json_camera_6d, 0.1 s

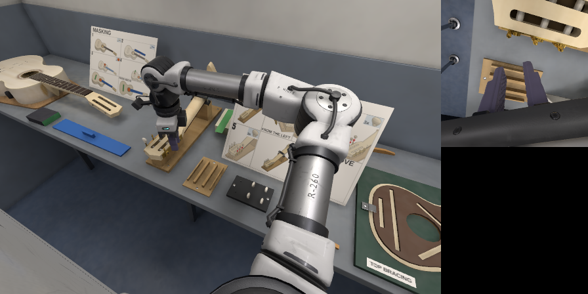R -140 -12 632, 0 70 72, -2 -72 70, 23. Camera 1416, 0 -71 -71
{"arm": {"position": [-0.140, -0.012, 0.632], "rotation": [-1.000, 0.018, -0.014, -0.023, -0.715, 0.699], "gripper": 0.023}}

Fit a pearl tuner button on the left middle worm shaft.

{"arm": {"position": [-0.079, 0.011, 0.627], "rotation": [-0.956, 0.209, -0.206, -0.293, -0.677, 0.675], "gripper": 0.026}}
